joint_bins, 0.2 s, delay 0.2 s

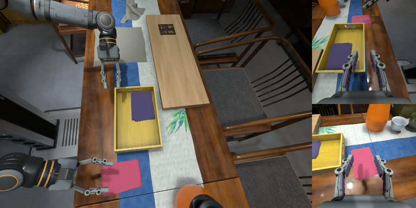R joints -29 21 96 -23 -18 -130, 435 -362 107, 80 -17 -57, -21 -98 0, 60. L joints 13 -6 62 50 -81 79, 466 -24 122, -3 -82 -58, -100 3 0, 36. Torso joints 874. Camera 556 -377 637, 13 42 -90, 99 -15 8

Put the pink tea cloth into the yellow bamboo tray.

127 129 130 129 127 128 145 128 128 130 128 127 129 86 125
